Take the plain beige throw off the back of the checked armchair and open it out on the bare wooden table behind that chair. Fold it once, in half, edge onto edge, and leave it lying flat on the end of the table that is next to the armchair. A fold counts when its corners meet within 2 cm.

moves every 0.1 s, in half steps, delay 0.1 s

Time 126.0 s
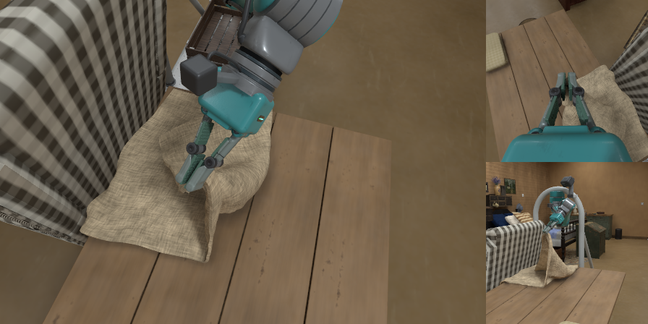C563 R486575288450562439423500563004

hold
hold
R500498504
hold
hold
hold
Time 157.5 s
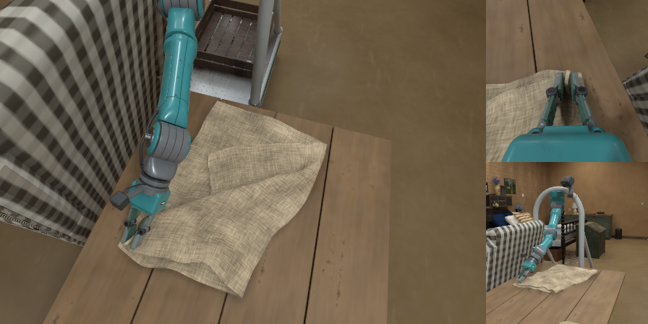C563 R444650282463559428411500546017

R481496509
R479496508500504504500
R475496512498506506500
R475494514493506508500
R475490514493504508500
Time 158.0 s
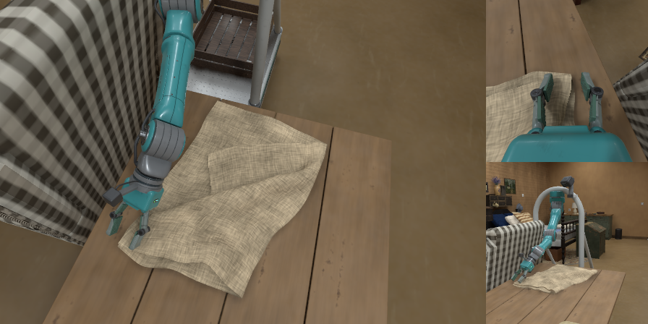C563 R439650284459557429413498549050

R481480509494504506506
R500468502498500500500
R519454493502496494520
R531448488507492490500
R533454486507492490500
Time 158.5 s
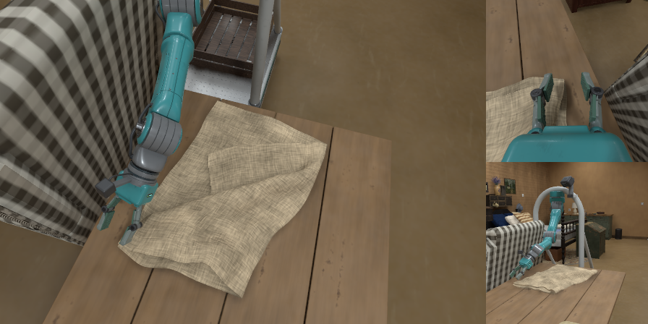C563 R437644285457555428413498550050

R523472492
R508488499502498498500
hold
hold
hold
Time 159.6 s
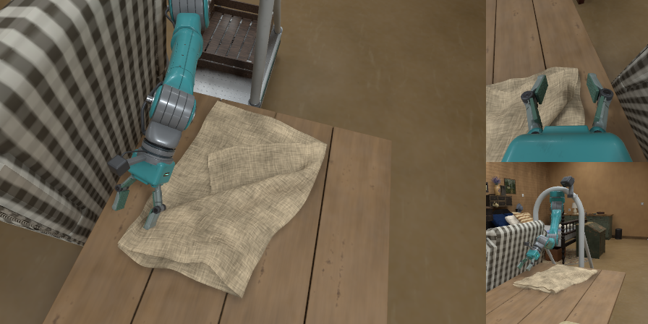C563 R450633294464559428413505549069

R566486581513506489500
R566494583517504489500
R566500585521504490500
R566508585523504490500
R566514583527504490500
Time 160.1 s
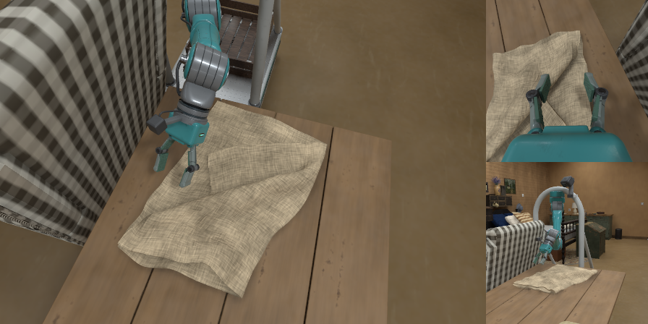C563 R468631316467572438416508554060

R566520583531502490500
R562526579531502492500
R538518553522502496500
R514504521
hold
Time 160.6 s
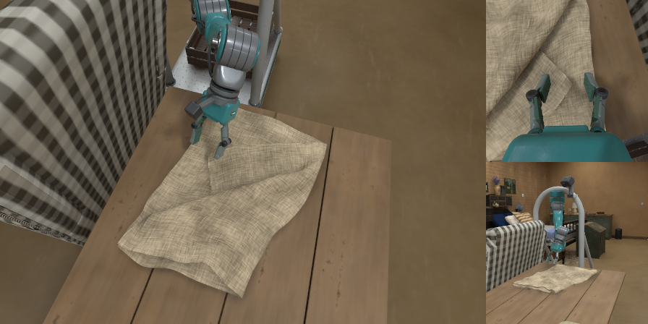C563 R484636335472586457417501556060

hold
hold
hold
R502524500
R502550500500500500497
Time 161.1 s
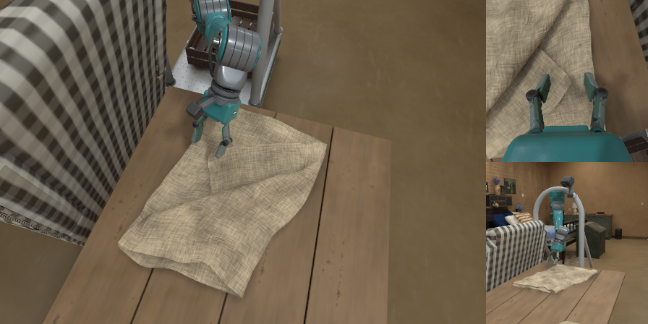C563 R484637335472587459418500557060

R502560500
R502554500
R502540502
R500526504
R500512502
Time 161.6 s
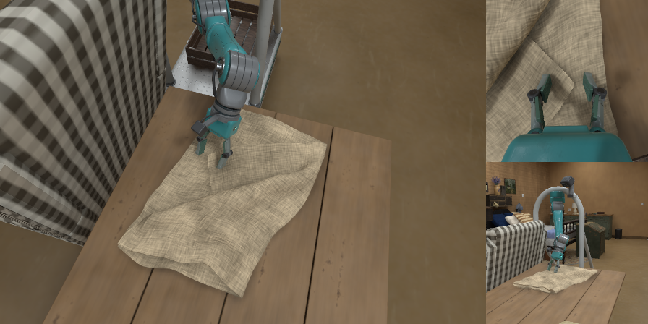C563 R484651335472587459418500557057

hold
hold
R500502504500500500490
hold
hold
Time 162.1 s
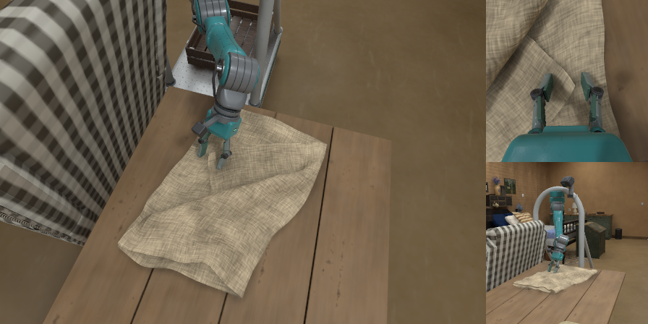C563 R485652335472586458418501557048

R498502502
R500502502502500502490
R502500500
R506500498500500500490
R508500499
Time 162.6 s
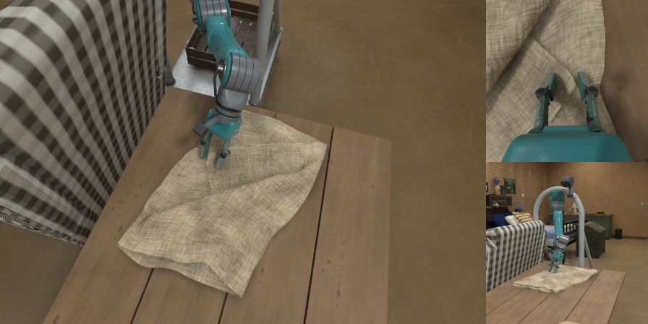C563 R485652335472586458418500557036

R510500499502500500490
R510498497502500500490
R510498497500500500490
R510498497500500500490
R510498497500500500493
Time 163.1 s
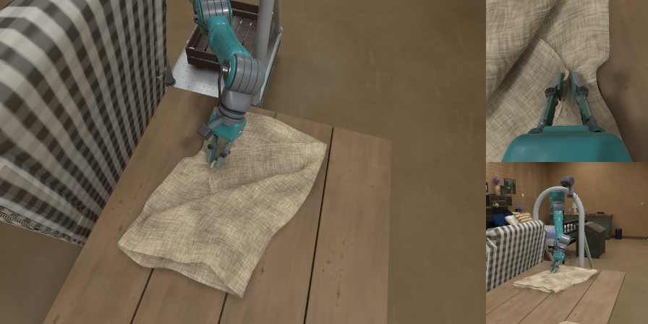C563 R488651333472587459418500557012

R508498497
R508496499
R508496499
R506498498
R502498498
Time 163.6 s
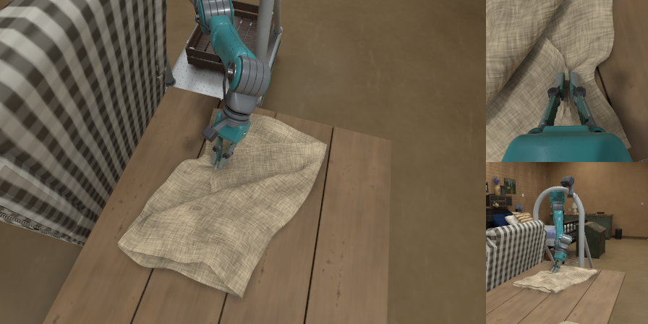C563 R490651332472587459418500557008

hold
hold
hold
hold
R500498502500500500508
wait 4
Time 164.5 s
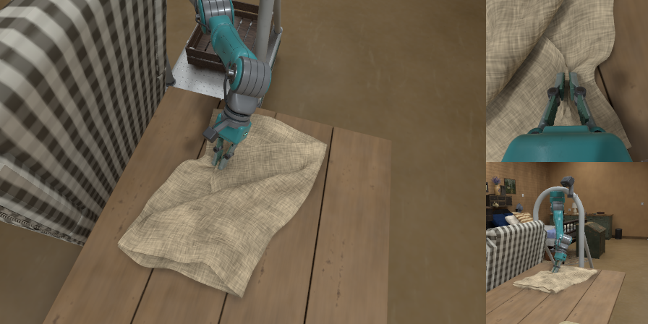C563 R490651332472587459418500557012

hold
R496498504500500500511
R492498505
R489500507500500500514
R487500509
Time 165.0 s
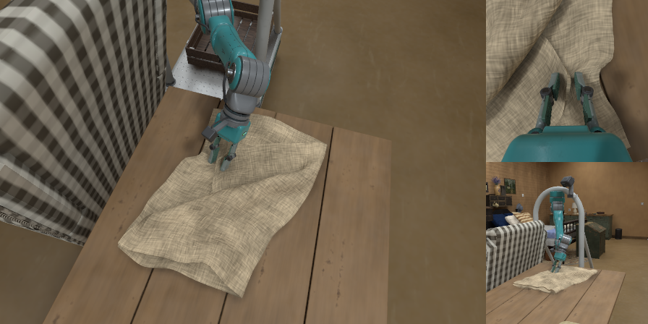C563 R490651332472587459418500557027

R487500509500500500515
R487500509
R487500507500500500515
R487502507
R489502507500500500504
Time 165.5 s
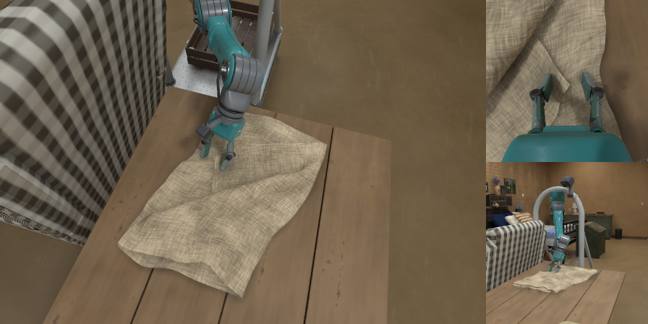C563 R486652334472587459418500557058

R491500507
R492500505
R494502504
R496502504
R496500504
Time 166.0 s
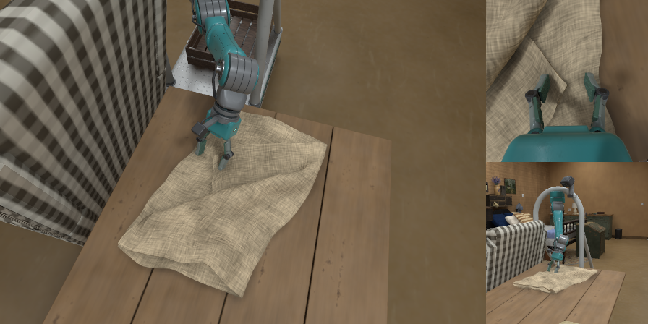C563 R484652335472587459418500557062

hold
hold
hold
R502494502507500513492
R506490504514500521500
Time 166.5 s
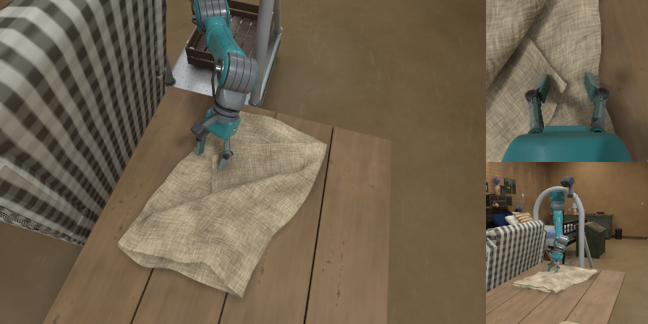C563 R484652335471587459418499557062

R506490504511500517491
R502494502
hold
R500498502500500500489
R504498500
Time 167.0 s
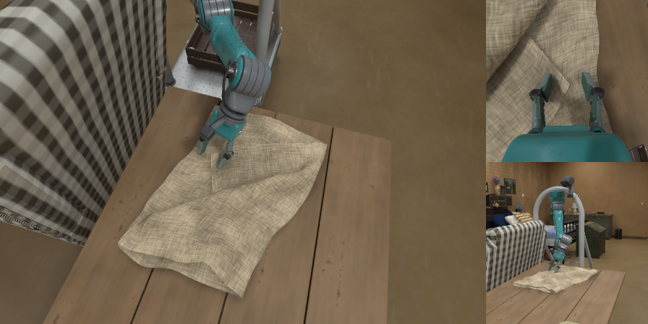C563 R485651336463586464418488556051

R508498497500500500487
R510496497
R510496497500500500487
R510496495
R510496495500500500490
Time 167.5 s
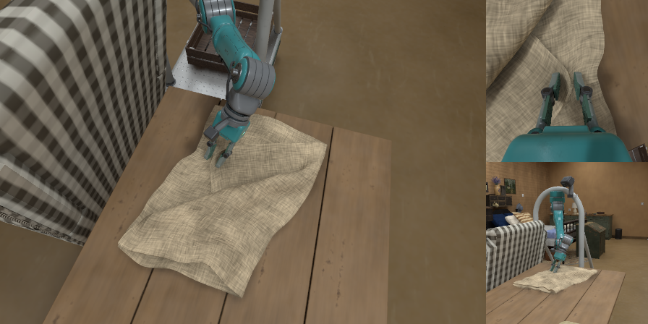C563 R487651334463586465418488556021

R510496497500500500490
R510498497500500500493
R510498497
R508496497
R506496496
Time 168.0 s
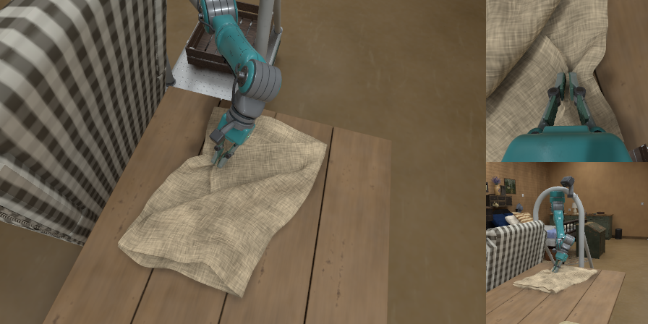C563 R490651333463586465418488556007

R506498498
R504498500
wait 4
R500496502500500500510
hold
hold
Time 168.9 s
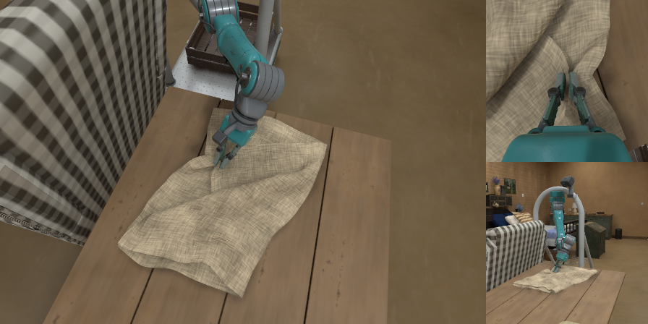C563 R492651332463586465418488556007

hold
R498498502
hold
R496498504496500496509
R491500507493500487500
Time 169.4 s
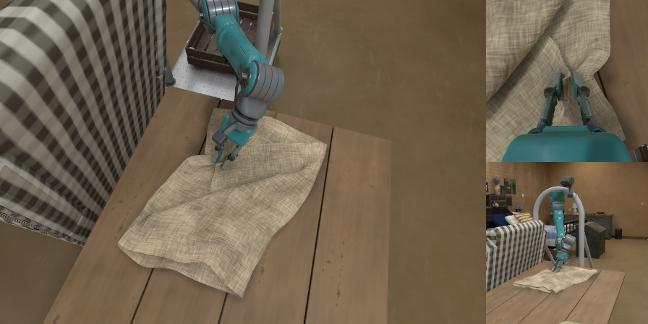C563 R491651332463586465418488556018

R487502509491500485506
R487502509491500489500
R491500507494500494500
R491500507498500496500
R492494505500500498496
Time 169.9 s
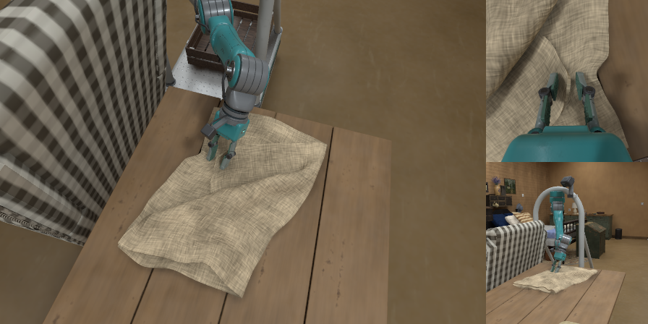C563 R489651334471587459418500557031

R496484502
R500476500
R502474500
R502482500
hold
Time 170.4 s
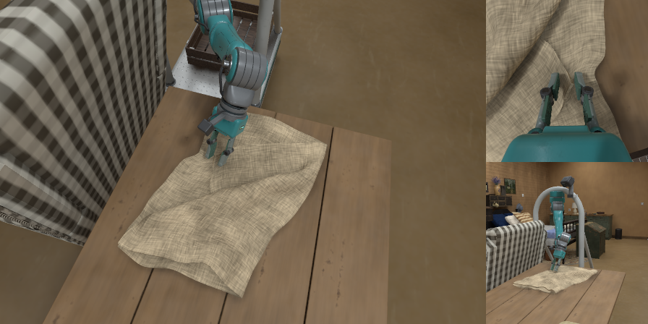C563 R488647334472587459418500557027

R500496502
hold
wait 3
R499474510
R499454520500502500491
R497460544500506500500
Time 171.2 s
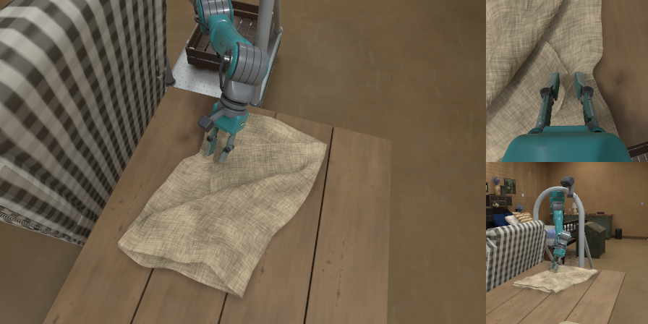C563 R489645335472587459418500557027

R493478568502512498483
R494488582504512498500
R494494586504512498481
R494508584
R494518578502504500495
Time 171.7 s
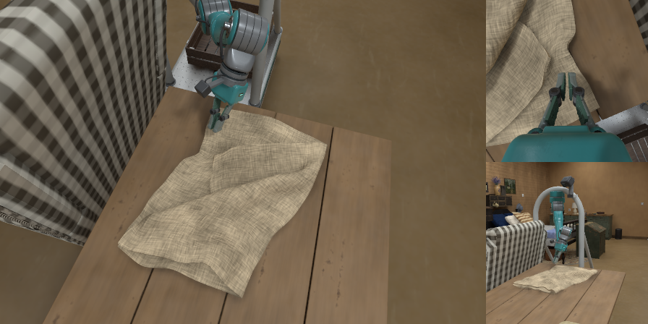C563 R487639354470588463423501564005

R495524574
R495526566
R497530546
R498532524
R501532510
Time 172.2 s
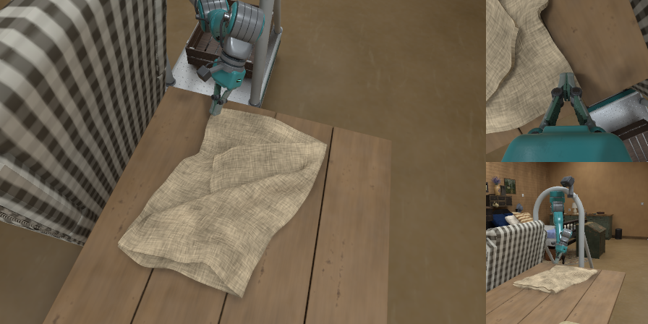C563 R486647370469588464424500565000

R502530504
R500518502
hold
hold
R505500512
R512500525
